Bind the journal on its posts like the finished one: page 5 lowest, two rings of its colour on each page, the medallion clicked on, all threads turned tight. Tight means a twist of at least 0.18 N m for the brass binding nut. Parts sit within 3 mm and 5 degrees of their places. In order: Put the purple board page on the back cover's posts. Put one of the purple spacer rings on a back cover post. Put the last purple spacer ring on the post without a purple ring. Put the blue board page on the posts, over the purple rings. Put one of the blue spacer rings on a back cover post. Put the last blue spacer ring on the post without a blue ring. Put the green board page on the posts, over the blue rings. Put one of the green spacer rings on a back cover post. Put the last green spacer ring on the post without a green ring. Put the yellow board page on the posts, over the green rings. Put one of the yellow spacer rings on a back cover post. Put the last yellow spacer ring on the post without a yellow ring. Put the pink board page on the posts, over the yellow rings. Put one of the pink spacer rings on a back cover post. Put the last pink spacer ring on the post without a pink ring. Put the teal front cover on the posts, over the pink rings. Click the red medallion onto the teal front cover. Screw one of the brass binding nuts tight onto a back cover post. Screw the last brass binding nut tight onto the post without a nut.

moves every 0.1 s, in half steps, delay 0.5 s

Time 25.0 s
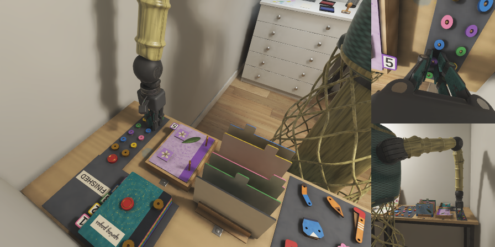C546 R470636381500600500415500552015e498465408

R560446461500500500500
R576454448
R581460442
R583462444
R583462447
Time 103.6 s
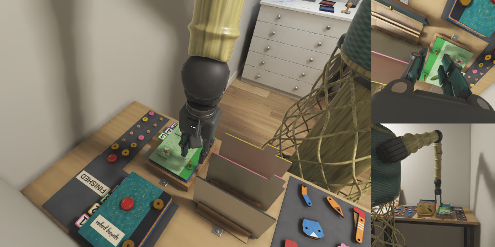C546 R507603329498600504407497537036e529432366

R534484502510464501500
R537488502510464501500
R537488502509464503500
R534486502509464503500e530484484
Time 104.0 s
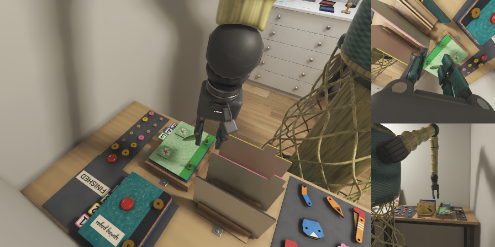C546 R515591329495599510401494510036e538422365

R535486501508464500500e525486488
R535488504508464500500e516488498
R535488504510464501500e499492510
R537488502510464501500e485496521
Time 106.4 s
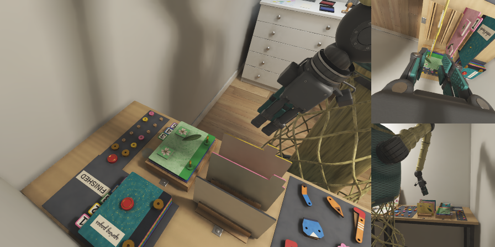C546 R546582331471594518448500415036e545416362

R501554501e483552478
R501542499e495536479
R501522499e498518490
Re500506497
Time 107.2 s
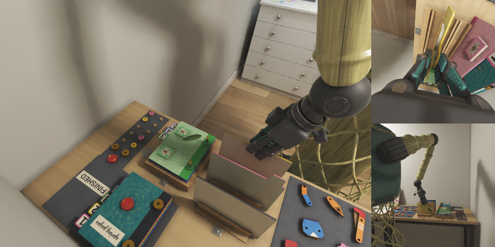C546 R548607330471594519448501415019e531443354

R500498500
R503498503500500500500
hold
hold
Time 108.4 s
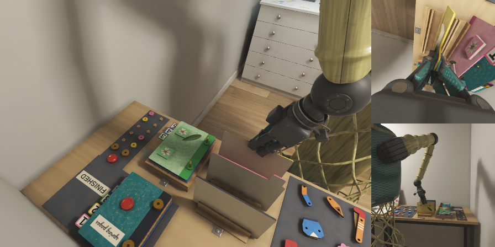C546 R548601330471594518448500415002e532437357

R424490529507522473500e419536614
R423504531508524472500e418554607
R425506528508524472500e428560600
R430504526507524473500e440560590
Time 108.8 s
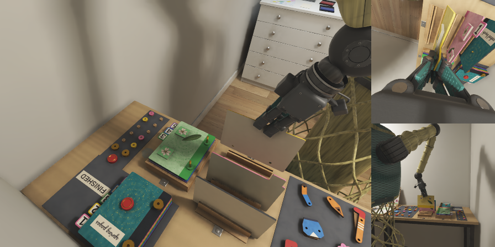C546 R544581332477595520445504417002e530423375

R435504526507524473500
R437502525507524473500
R438504523508524472500
R442502522508522472500
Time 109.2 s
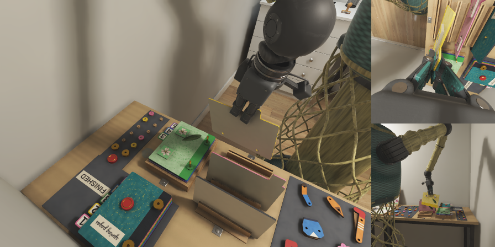C546 R527580338501596527434521428002e513432399

R447502520508522472500
R451502519507524473500
R452502518507524473500
R455502518507524470500e479562530
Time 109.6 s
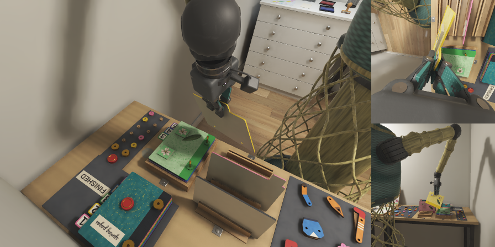C546 R513581344527592530429539442002e504445414

R458502515507524470500e480564523
R461506515508524472500e485560516
R465508513507522473500e486560509
R469512512507522473500e487562507
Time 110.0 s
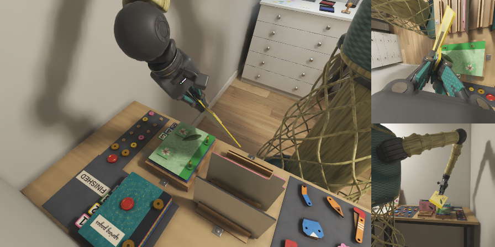C546 R502581348550582527430557457002e499457422

R472516509508524472500
R475522509508524472500
R476528507507524470500
R479536507507524470500
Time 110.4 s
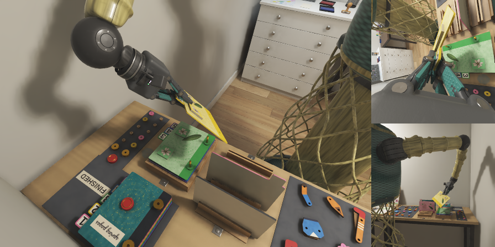C546 R493582352571567520438574472002e495471426

R483544506508524472500
R487546504508522472500
R490546504505522472500
R493544502505524472500
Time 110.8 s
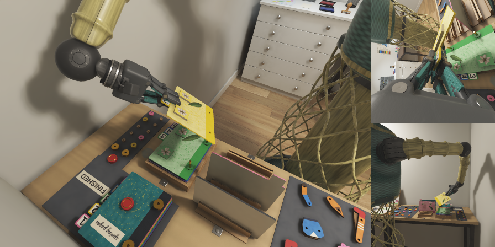C546 R487587354587549509452587486002e493485426

R494544500507524473500
R497538500507520476500
R500528500504516482500
R501514499501508490500
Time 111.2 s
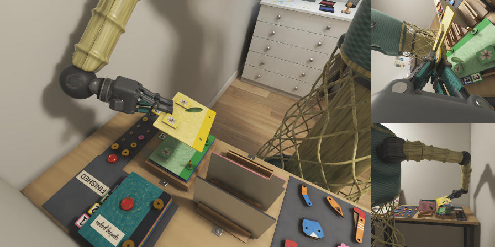C546 R484596355596529496471596498002e493503425

hold
hold
hold
hold
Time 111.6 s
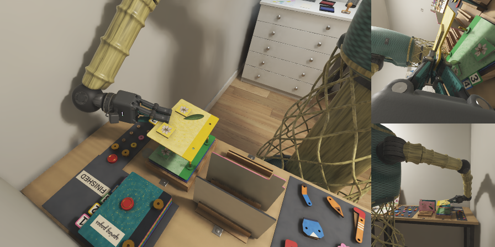C546 R482604355598512482488599505002e494518425

hold
hold
R500522500501502499500
R497542500
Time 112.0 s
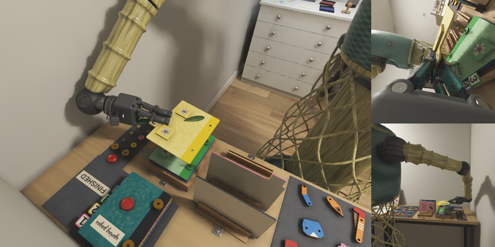C546 R483605355598511481490599505002e495519425

R499550499503500497500
R499542499
R501534499
R501522499
R503518500
R501516499
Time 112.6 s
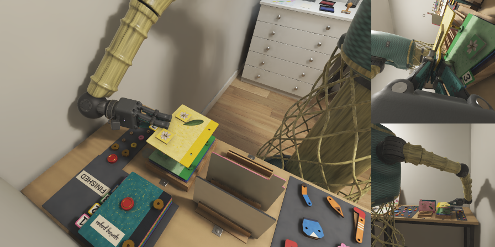C546 R482612355598510480491599506002e496526422

R501510499
hold
hold
hold
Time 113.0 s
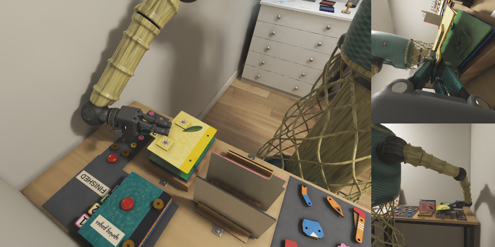C546 R482618355598510481491599507002e498531419

hold
R500510500
R500520500
R503522500
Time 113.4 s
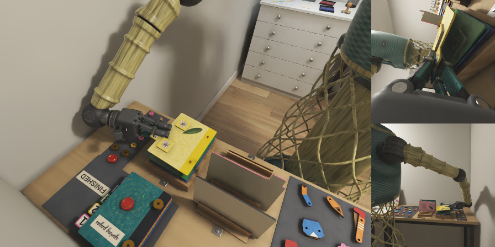C546 R482619355598510481491599507002e498533418

R501516499
R501510499
hold
hold
hold
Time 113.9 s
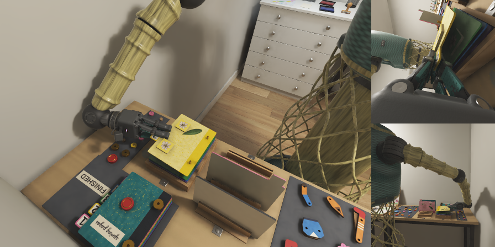C546 R482622355598510481491599507002e500536416

hold
hold
R500498500
hold
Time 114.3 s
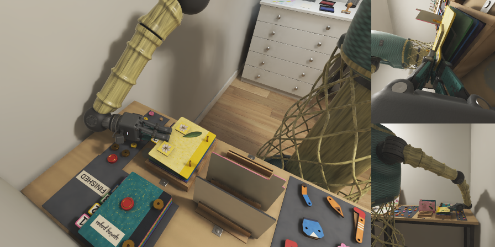C546 R482624355598510481491599507002e500537416

hold
R501498499
hold
R500498500501500501510
R496494504506500508506
R492488509510500515511
R487488513513500524500
R485492519517500531500
R483492520519500532500e481422531
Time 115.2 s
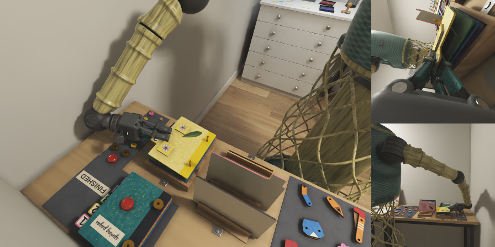C546 R482624355598511481491599507005e500537416

R485492519520500531500
R483494517519500532500
R483494517519500532500
R483494520519500532500
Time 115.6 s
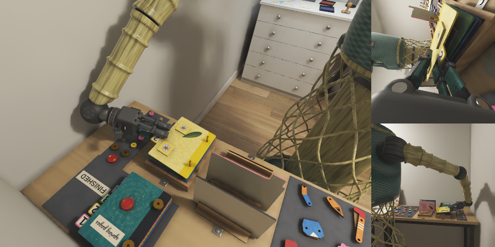C546 R480622358594528482475595517016e496524420

R482494521519500532518
R480496523515502534500
R481502526512504534500
R481504531508504535500
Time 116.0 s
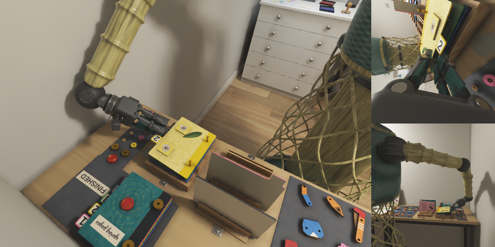C546 R476621362585551488454584529016e493508425

R481506531506504537500
R479506533506506537500
R479506533506506537500
R479504533506506537500
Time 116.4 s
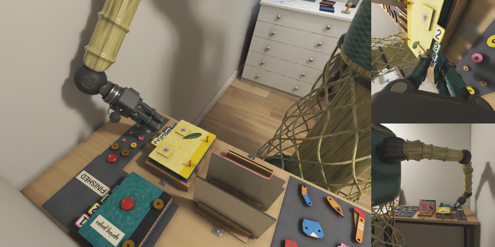C546 R472621367570571493436566539016e493493427

R481504531506504534500
R481506531506504534500
R479506533506506537500e511448486
R479504533506506537500
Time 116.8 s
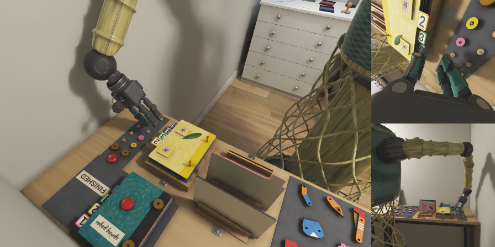C546 R467622374548588494423545545034e494479432

R481504531505506535500
R483502526505504530500
R489502520505502521500
R493500510504502513500
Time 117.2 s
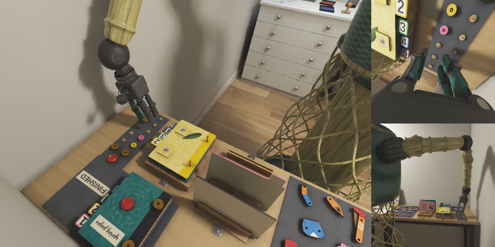C546 R463624381523597497416522549034e496468431

hold
hold
R501500501500500500500
hold
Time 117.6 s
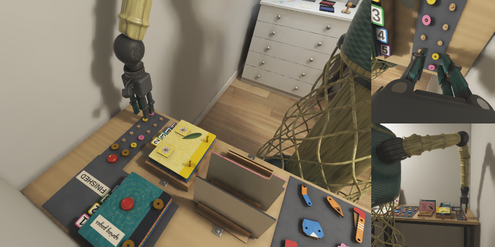C546 R459625387502600499415502552034e498459422

hold
hold
R501518499500498500493
R504536499
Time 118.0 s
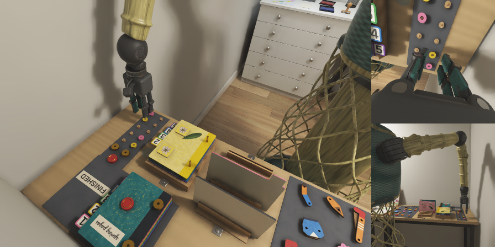C546 R459625387500600500415500553034e499458419

R503542500
R500536500
R501530499
R501524499
R503514500
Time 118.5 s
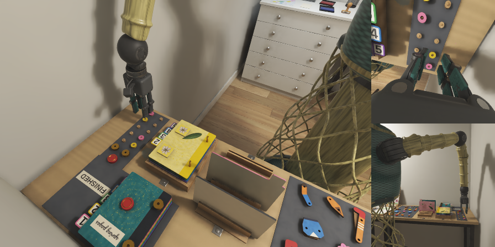C546 R459627387500600500415500552027e498461418

hold
hold
R500498500500498500485
hold
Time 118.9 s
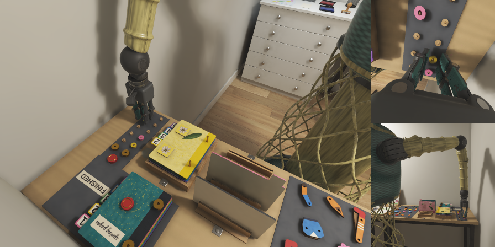C546 R459635387500600500415500552027e496467417

hold
hold
hold
hold
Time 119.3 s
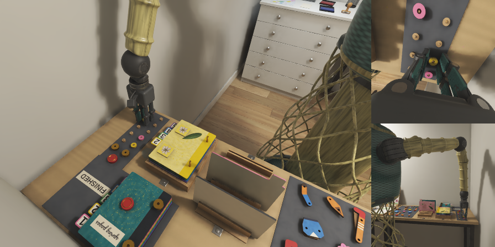C546 R459636388500600500415500552027e496468417

R503472497
R510446493
R534436477
R562444462
R577454450
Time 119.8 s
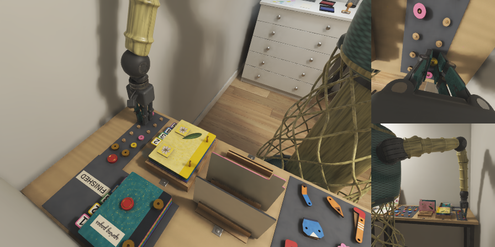C546 R459636388500600500414500551015e496468417

R583460447
R584466445
R586468447
R587472445
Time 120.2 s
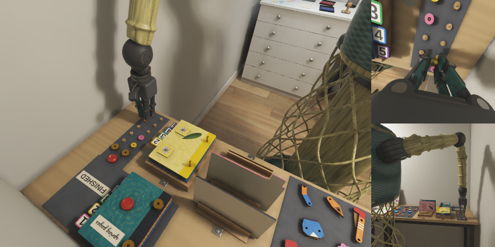C546 R466625383499600499414500551015e500455412

R588474444
R587474442
R586474444
R580476450
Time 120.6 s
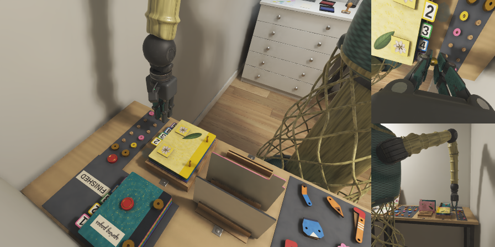C546 R484617372499600500414500551015e509444395

R572480455
R553484465
R536490477
R517496488
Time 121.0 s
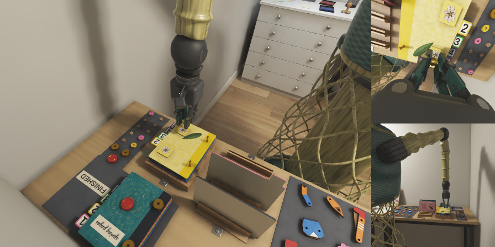C546 R503611359500600500414500551015e520436378

hold
hold
R500500500500502500500
hold
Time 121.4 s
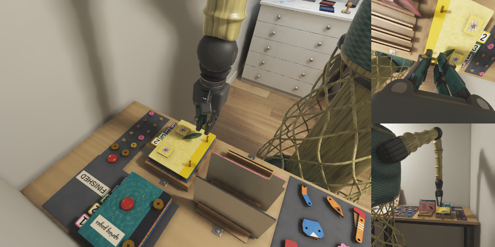C546 R515608352500600500414500551015e528432368

hold
hold
R503520500
R504542501
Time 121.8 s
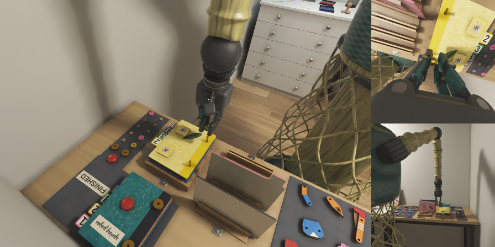C546 R516608352500600500414500552015e528432368

R503542500
R501530499
R501522501
R503520503
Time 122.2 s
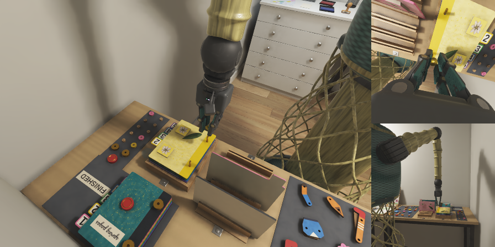C546 R516609352500600500415500552015e528433367

hold
hold
hold
R500500500
